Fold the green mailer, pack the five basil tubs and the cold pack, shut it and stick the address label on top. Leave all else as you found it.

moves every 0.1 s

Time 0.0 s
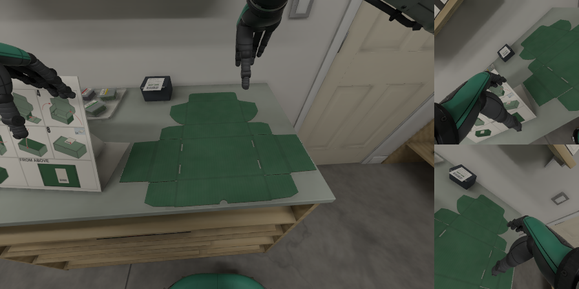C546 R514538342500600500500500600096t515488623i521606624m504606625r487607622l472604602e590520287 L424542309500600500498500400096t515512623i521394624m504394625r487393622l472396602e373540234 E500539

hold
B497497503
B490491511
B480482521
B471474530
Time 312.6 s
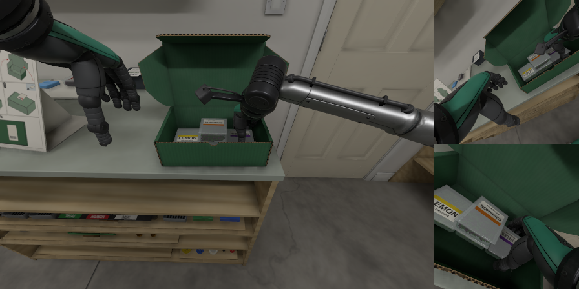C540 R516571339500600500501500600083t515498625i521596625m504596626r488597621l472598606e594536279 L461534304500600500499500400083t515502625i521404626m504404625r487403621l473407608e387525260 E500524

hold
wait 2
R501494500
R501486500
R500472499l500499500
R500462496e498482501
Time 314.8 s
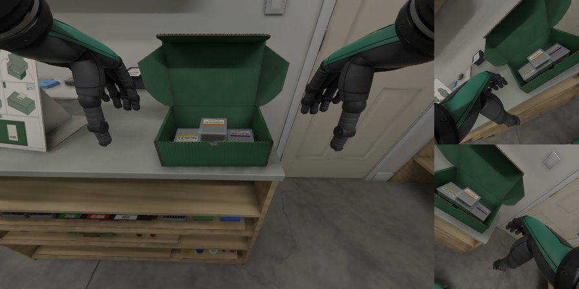C540 R542535303500600500500500600083t515498625i521596625m504596626r487597621l472597606e616524256 L461534304500600500499500400083t515502625i521404626m504404625r487403621l473407608e387525260 E500524

B500503500
B500508500
B500512499
B499515499
B499519499
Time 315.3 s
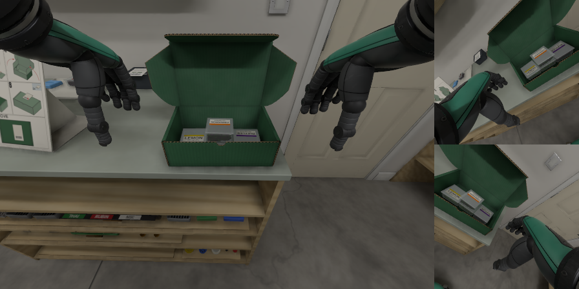C540 R542535303500600500500500600083t515498625i521596625m504596626r488597621l472597606e617524256 L461534304500600500499500400083t515502625i521404626m504404625r487403621l473407608e388525260 E500524

B499524499
B499528499
B499531499
B499534499
B499538499
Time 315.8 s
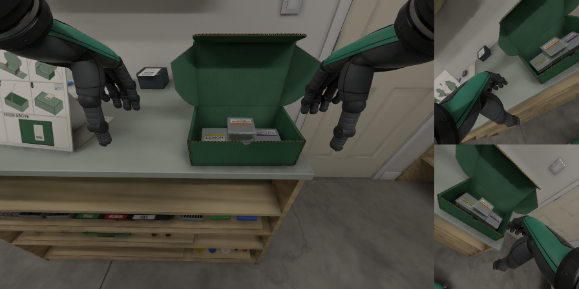C540 R542535303500600500500500600083t515498625i521596625m504596626r488597621l472597606e618524256 L461534304500600500499500400083t515502625i521404626m504404625r487403621l473407608e389525260 E500524

B499542498
B499545498
B499548498
B498551498
B498554498
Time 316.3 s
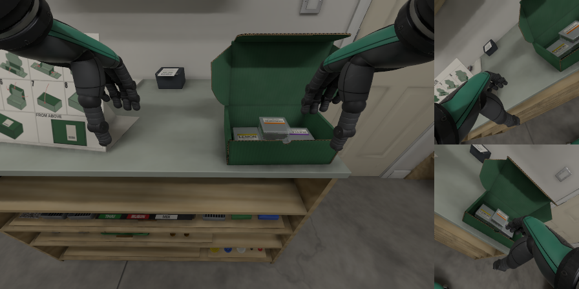C540 R542535303500600500500500600083t515498625i521596625m504596626r487597621l472597606e619524256 L461534304500600500499500400083t515502625i521404626m504404625r487403621l473407608e390525260 E500524

B498556498
B499559498
B498562498
B498564497
B498565497
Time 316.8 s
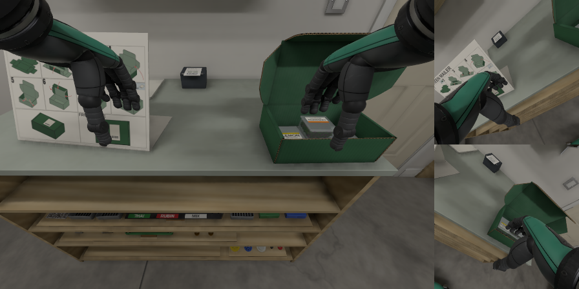C540 R542535303500600500500500600083t515498625i521596625m504596626r488597621l472597606e616524256 L461534304500600500499500400083t515502625i521404626m504404625r487403621l473407608e387525260 E500524

B498567497
B498568498
B498569497
B498571497
B498572497
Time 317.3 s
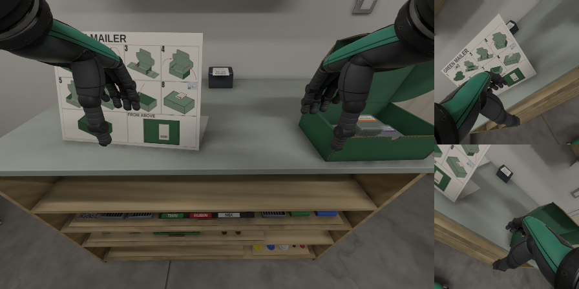C540 R542535303500600500500500600083t515498625i521596625m504596626r488597621l472597606e620524257 L461534304500600500499500400083t515502625i521404626m504404625r487403621l473407608e391525260 E500524

B498572498
B498572497
B498573497
B498573497
B498572497
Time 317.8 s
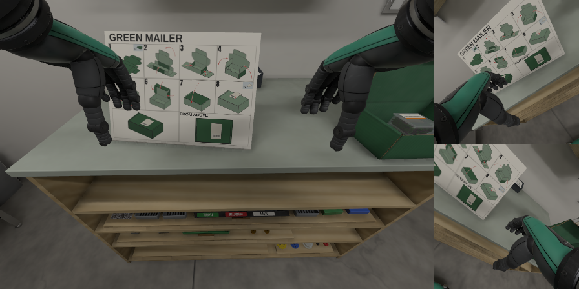C540 R542535303500600500500500600083t515498625i521596625m504596626r487597621l472597606e620524257 L461534304500600500499500400083t515502625i521404626m504404625r487403621l473407608e391525260 E500524

B498571497
B498571497
B498570497
B498568498
B498567498
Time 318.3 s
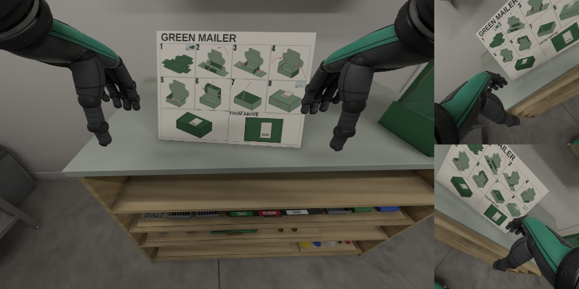C540 R542535303500600500500500600083t515498625i521596625m504596626r488597621l472597606e620524257 L461534304500600500499500400083t515502625i521404626m504404625r487403621l473407608e391525260 E500524

B498566497
B498564497
B498561498
B499559498
B499557498
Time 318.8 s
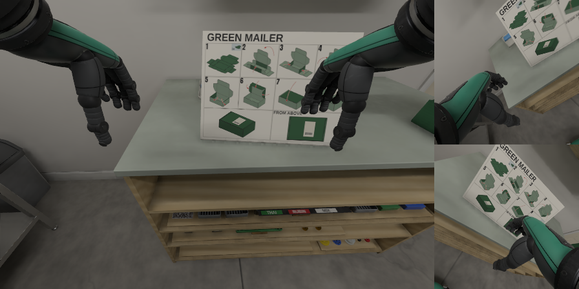C540 R542535303500600500500500600083t515498625i521596625m504596626r488597621l472597606e619524257 L461534304500600500499500400083t515502625i521404626m504404625r487403621l473407608e390525260 E500524

B498554498
B498551498
B499548498
B499546498
B499542498
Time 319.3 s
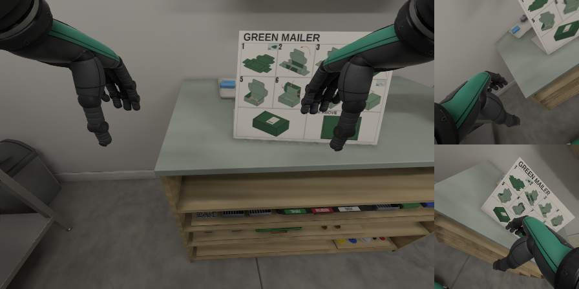C540 R542535303500600500500500600083t515498625i521596625m504596626r488597621l472597606e618524256 L461534304500600500499500400083t515502625i521404626m504404625r487403621l473407608e390525260 E500524

B499539498
B499535499
B499531499
B499527499
B499524499
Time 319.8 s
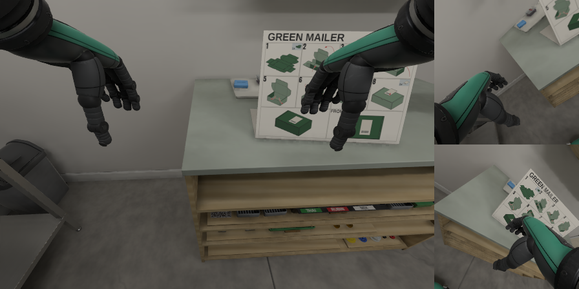C540 R542535303500600500500500600083t515498625i521596625m504596626r488597621l472597606e617524256 L461534304500600500499500400083t515502625i521404626m504404625r487403621l473407608e389525260 E500524

B499520499
B499516499
B500512500
B500508500
B500504500
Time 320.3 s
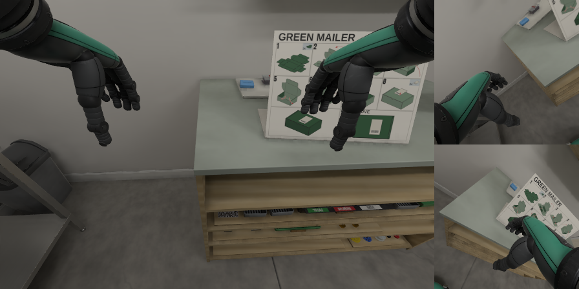C540 R542535303500600500500500600083t515498625i521596625m504596626r488597621l472597606e616524256 L461534304500600500499500400083t515502625i521404626m504404625r487403621l473407608e388525260 E500524

B500504498
B501509495
B503518490
B505527486
B506536481
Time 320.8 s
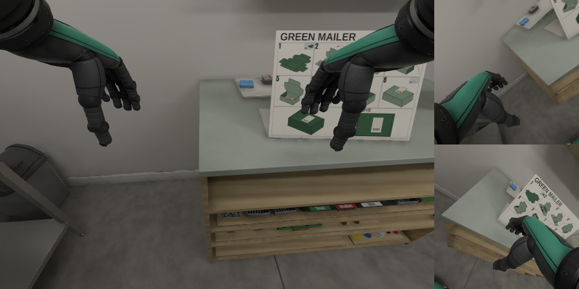C540 R542535303500600500500500600083t515498625i521596625m504596626r488597621l472597606e617524257 L461534304500600500499500400083t515502625i521404626m504404625r487403621l473407608e388525259 E500524

B507543477
B508550473
B510556470
B511561467
B512565465
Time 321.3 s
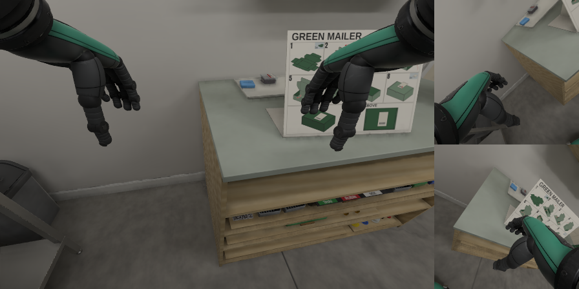C540 R542535303500600500500500600083t515498625i521596625m504596626r488597621l472597606e619524257 L461534304500600500499500400083t515502625i521404626m504404625r487403621l473407608e390525258 E500524

B512569464
B513571463
B513571462
B513571462
B513570463
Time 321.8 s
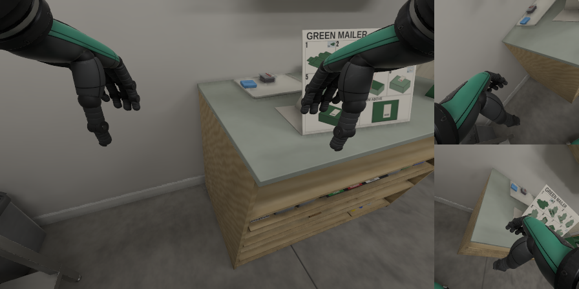C540 R542535303500600500500500600083t515498625i521596625m504596626r488597621l472597606e619524257 L461534304500600500499500400083t515502625i521404626m504404625r487403621l473407608e390525258 E500524

B512567464
B511563466
B510558469
B510552472
B508545476
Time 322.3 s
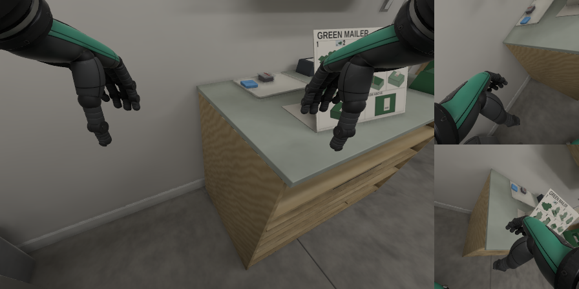C540 R542534303500600500500500600083t515498625i521596625m504596626r488597621l472597606e618524257 L461534304500600500499500400083t515502625i521404626m504404625r487403621l473407608e390525259 E500524

B506538480
B505530484
B504522488
B502513493
hold
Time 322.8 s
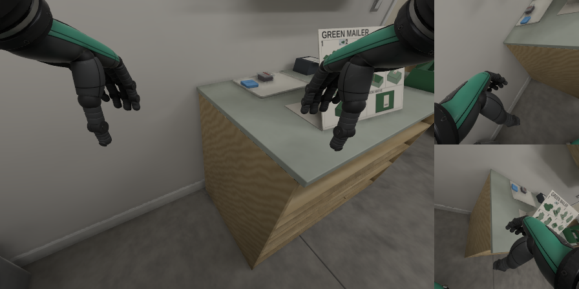C540 R542535303500600500500500600083t515498625i521596625m504596626r488597621l472597606e617524256 L461535304500600500499500400083t515502625i521404626m504404625r487403621l473407608e388525260 E500524

B503503499
B508505498
B513509497
B518512496
B522516494
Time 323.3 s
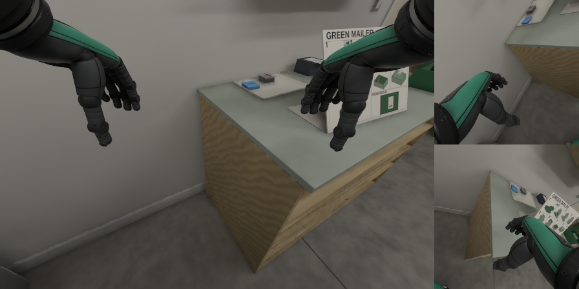C540 R542535303500600500500500600083t515498625i521596625m504596626r488597621l472597606e617524256 L461534304500600500499500400083t515502625i521404626m504404625r487403621l473407608e388525259 E500524

B526518492
B530521491
B533523490
B536525489
B538527489
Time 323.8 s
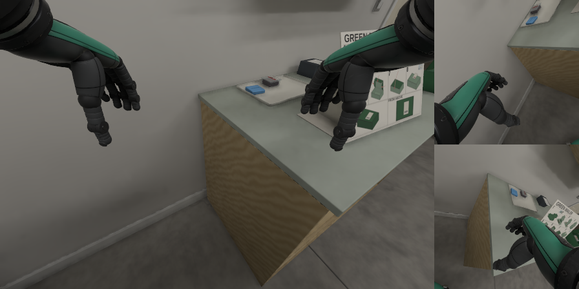C540 R542535303500600500500500600083t515498625i521596625m504596626r487597621l472597606e617524255 L461534304500600500499500400083t515502625i521404626m504404625r487403621l473407608e389525258 E500524

B540529488
B541529488
B542529488
B542529488
B542529487
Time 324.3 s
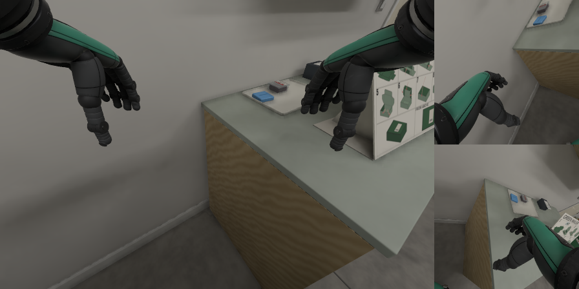C540 R542535303500600500500500600083t515498625i521596625m504596626r488597621l472597606e617524255 L461534304500600500499500400083t515502625i521404626m504404625r487403621l473407608e389525257 E500524

B540528488
B538527489
B536526490
B533524490
B530521491
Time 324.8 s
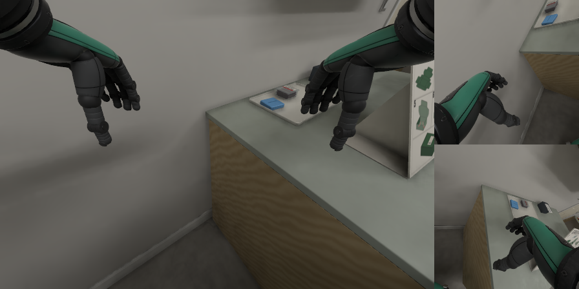C540 R542535303500600500500500600083t515498625i521596625m504596626r488597621l472597606e617524255 L461534304500600500499500400083t515502625i521404626m504404625r487403621l473407608e389525258 E500524

B526518492
B522515494
B517512495
B513509496
B508506498
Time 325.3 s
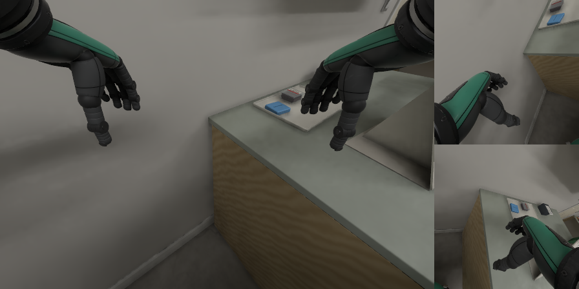C540 R542535303500600500500500600083t515498625i521596625m504596626r487597621l472597606e616524256 L461534304500600500499500400083t515502625i521404626m504404625r487403621l473407608e388525259 E500524

hold
hold
hold
hold
hold
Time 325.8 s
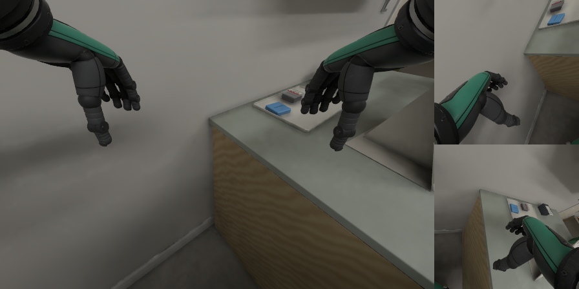C540 R542535303500600500500500600083t515498625i521596625m504596626r488597621l472597606e616524256 L461534304500600500499500400083t515502625i521404626m504404625r487403621l473407608e387525260 E500524

hold
hold
R500499501
R500500509500499500500
R499501520500498500500
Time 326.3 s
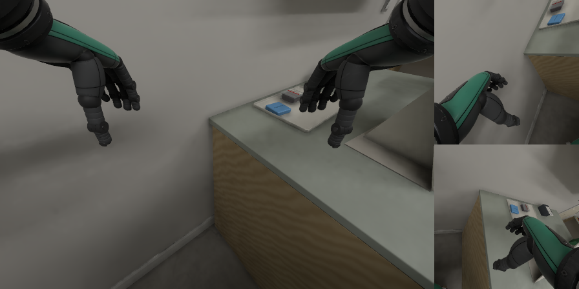C540 R542535306500600500499500600083t515498625i521596625m504596626r487597621l472597606e616524257 L461534304500600500499500400083t515502625i521404626m504404625r487403621l473407608e387525260 E500524

R498501535500497500500
R497501548500495500500
R497501557500494500500
R497501561500494500500e482501521
R497502562501494500500e478498522
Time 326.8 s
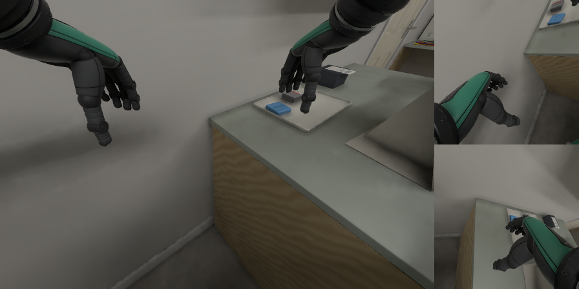C540 R540535333500600499490501599083t515498625i521596625m504596626r487597621l472597606e608525266 L461534304500600500499500400083t515502625i521404626m504404625r487403621l473407608e387525260 E500524

R498501562501494500500e476499522
R498502562501494500500e473498522
R500505561501493500500
R506510557502491500500
R513518552502489501500
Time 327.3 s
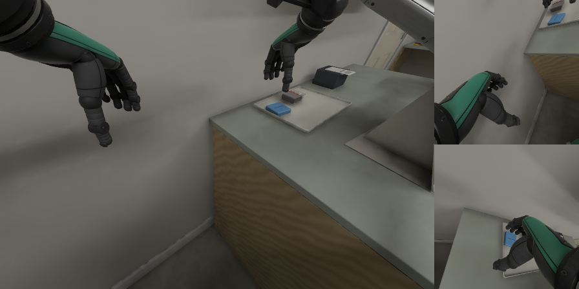C540 R541538365500600499476501597083t515498625i521596625m504596626r487597621l472597606e594525278 L461535304500600500499500400083t515502625i521404626m504404625r487403621l473407608e387525260 E500524

R522525547501486501500
R528530543501485500500
R530529538502487500500
R529526534501490500500
R524519527501494500500
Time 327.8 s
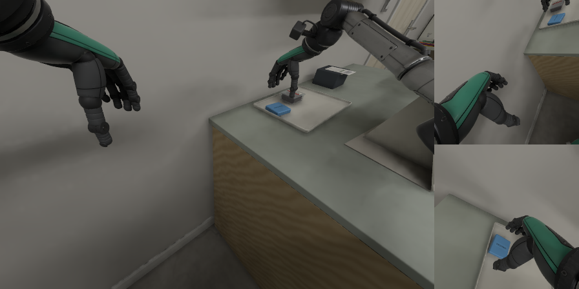C540 R555552385500600499455501589083t515498625i521596625m504596626r487597621l472597606e580528285 L461535304500600500499500400083t515502625i521404626m504404625r487403621l473407608e387525260 E500524

R517513520
R510506511
R504502504501500500500
hold
hold
R500499500
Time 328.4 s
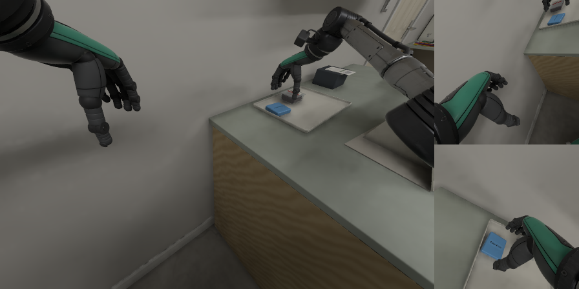C540 R558555389500600500455500589083t515498625i521596625m504596626r487597621l472597606e569525287 L461535304500600500499500400083t515502625i521404626m504404625r487403621l473407608e387525260 E500524

hold
hold
R500499500
hold
R499499500
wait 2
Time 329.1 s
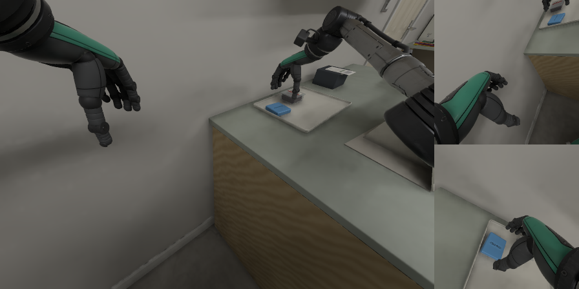C540 R558555389500600500455500589083t515498625i521596625m504596626r487597621l472597606e569524288 L461535304500600500499500400083t515502625i521404626m504404625r487403621l473407608e387525260 E500524

R500508500
R500517501
R500527502500499500500
R499531502
R499531500
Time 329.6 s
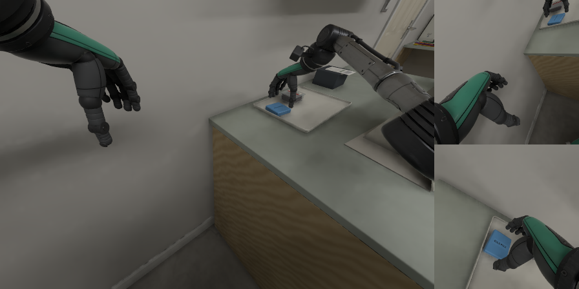C540 R558563390500600500454500589083t515498625i521596625m504596626r487597621l472597606e572531288 L461535304500600500499500400083t515502625i521404626m504404625r487403621l473407608e387525260 E500524

R500525500
R500517500
R500510500
R500504499
R500502499
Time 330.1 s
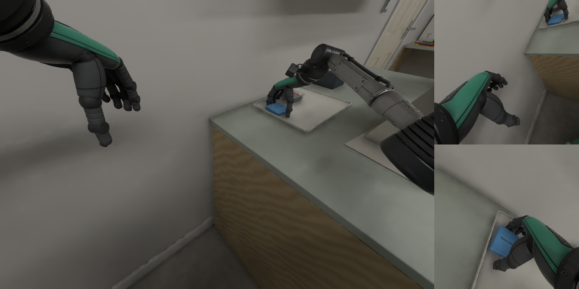C540 R558573391500600500454500589083t515498625i521596625m504596625r487597621l472597606e575536287 L461535304500600500499500400083t515502625i521404626m504404625r487403621l473407608e387525260 E500524

hold
Rt500502500i500497500m500497500r500497500l500488503
Rt500507500i500491500m500492500r500491500l500486503
Rt499511500i500488500m500488500r500488500l500488502
Rt499510500i500488500m500488500r500488500l500493501
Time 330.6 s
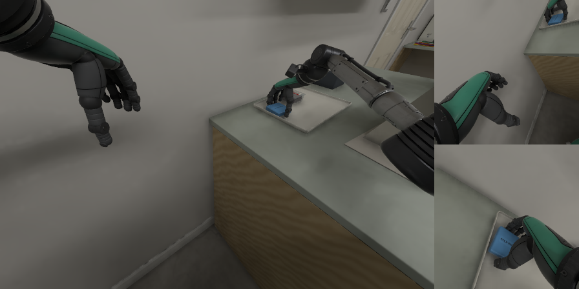C540 R558573391500600501454499589070t515504625i521588625m504591625r488589621l472583609e575536287 L461535304500600500499500400083t515502625i521404626m504404625r487403621l473407608e387525260 E500524

Ri500490500m500488500r500490500
Rt500502500i500499500m500502500r500499500l500502500
Rt500509500i500499500m500503500r500499500
Rt500516500i500497500m500503500
Rt500516500m500501500r500499500
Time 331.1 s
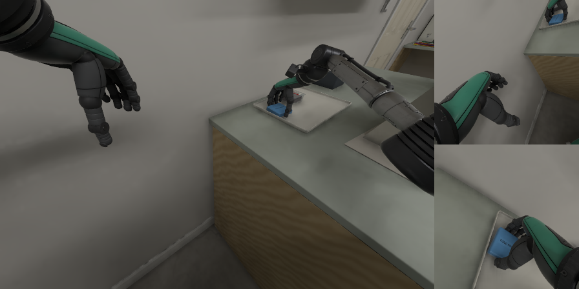C540 R558573390500600501454499589067t516505624i521585625m504587625r487586622l472584609e575536287 L461535304500600500499500400083t515502625i521404626m504404625r487403621l473407608e387525260 E500524

Rt500515500i500493500m500497500l500499500
Ri500492500
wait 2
R500496500
R500489500
R500477500
